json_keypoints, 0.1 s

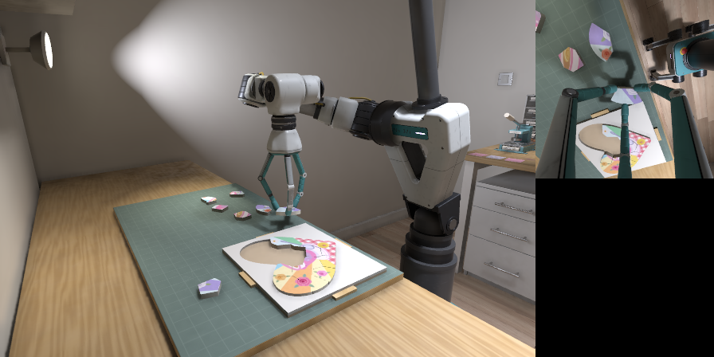R 483 -65 859, -1 0 -100, -69 72 1, 37, tips 0 -23 199, 23 13 199, -22 13 200. Base. Camera 850 628 1169, -40 -87 -28, -90 43 -3
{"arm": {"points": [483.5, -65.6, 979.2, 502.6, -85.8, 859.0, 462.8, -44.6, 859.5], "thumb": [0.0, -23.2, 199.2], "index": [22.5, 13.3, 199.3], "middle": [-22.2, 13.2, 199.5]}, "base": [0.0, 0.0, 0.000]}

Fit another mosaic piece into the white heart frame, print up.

{"arm": {"points": [499.5, -53.0, 988.1, 506.3, -71.2, 867.8, 489.1, -32.5, 868.4], "thumb": [0.0, -15.5, 197.2], "index": [12.2, 6.8, 196.6], "middle": [-11.4, 6.4, 196.5]}, "base": [0.0, -0.1, 0.000]}
